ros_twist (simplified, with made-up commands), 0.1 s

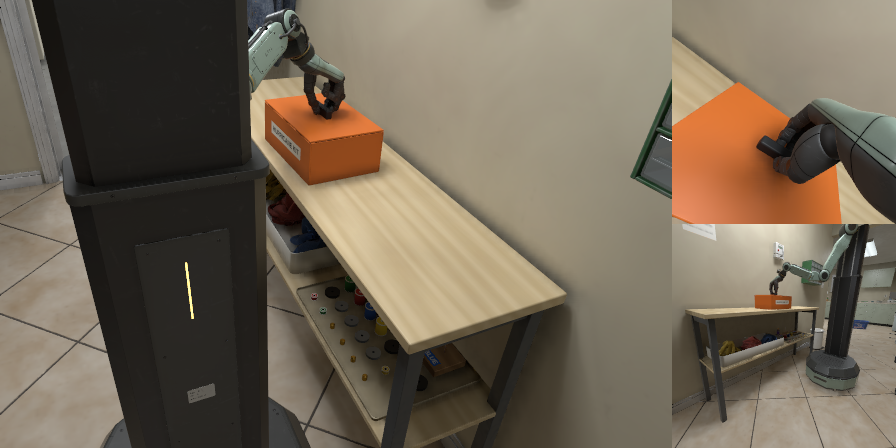R 460 -494 945, 2 -2 -100, 4 -100 2, 12, tips 19 41 148, 29 71 150, 7 72 149, -13 52 67. Base. Camera -793 79 1471, 74 -38 -55, -42 -91 6

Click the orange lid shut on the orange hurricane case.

twist: {linear: {x: -0.001, y: 0.000, z: -0.016}, angular: {x: 0.00, y: 0.00, z: 0.00}}
gripper: {position: 0.001}
thumb: {thumb_x: 0.000, thumb_y: 0.000, thumb_z: 0.000}
index: {index_x: 0.000, index_y: 0.000, index_z: 0.000}
middle: {middle_x: 0.000, middle_y: 0.000, middle_z: 0.000}
ring: {ring_x: 0.000, ring_y: 0.000, ring_z: 0.000}
cmd_vel: {linear: {x: 0.000, y: 0.000}, angular: {z: 0.00}}
